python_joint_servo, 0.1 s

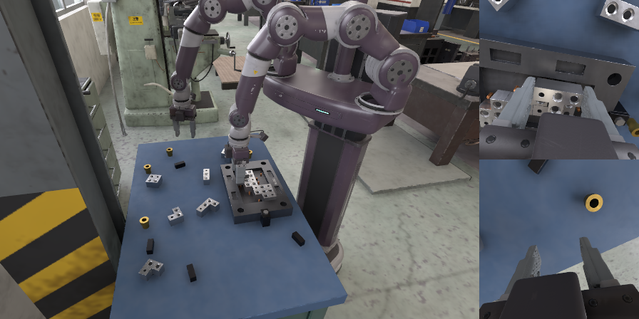R joints 40 26 65 67 0 21 -80, 339 -422 87, 1 0 -100, 64 -77 0, 56. L joints -46 52 27 85 0 15 15, 339 -100 66, 1 -1 -100, -52 -86 0, 65. Torso joints 824. Base. Camera 849 441 649, -56 -59 -58, -73 68 2
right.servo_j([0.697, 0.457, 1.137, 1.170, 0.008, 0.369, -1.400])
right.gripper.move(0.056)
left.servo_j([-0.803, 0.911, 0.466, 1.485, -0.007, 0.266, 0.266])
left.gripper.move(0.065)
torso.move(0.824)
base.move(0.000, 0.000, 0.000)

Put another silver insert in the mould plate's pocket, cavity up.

left.servo_j([-0.803, 0.927, 0.462, 1.471, -0.005, 0.277, 0.267])
left.gripper.move(0.055)
